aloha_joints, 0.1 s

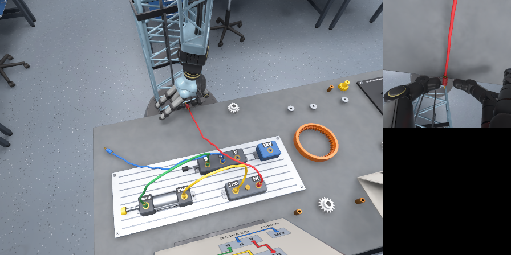R joints 14 63 3 139 21 -25 58, 389 -92 34, 0 -11 -99, 0 -99 11, 24, tips 0 -25 158, 30 124 157, 0 23 160, -30 125 157. Torso joints 776. Base. Camera 906 -273 781, -48 18 -86, 37 93 -2
[0.243, 1.102, 0.050, 2.421, 0.363, -0.431, 1.014, 0.16, 0.000, -0.025, 0.158, 0.030, 0.124, 0.157, 0.000, 0.023, 0.160, -0.030, 0.125, 0.157, 0.776, 0.000, 0.000, 0.000]

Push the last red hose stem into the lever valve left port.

[0.245, 1.117, 0.051, 2.412, 0.361, -0.439, 1.014, 0.16, 0.000, -0.025, 0.158, 0.030, 0.124, 0.157, 0.000, 0.023, 0.160, -0.030, 0.125, 0.157, 0.776, 0.000, 0.000, 0.000]
